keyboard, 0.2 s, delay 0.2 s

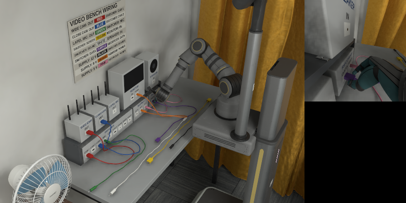R 21 1126 1859, -49 78 39, 62 0 79, 9, tips 11 26 104, 12 56 105, 6 38 52. Base. Camera 1174, 0 52 85, 100 0 0

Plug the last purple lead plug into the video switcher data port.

> d3 r24 s12 q2 j1 z7 index 0 -2 0 middle 0 0 3
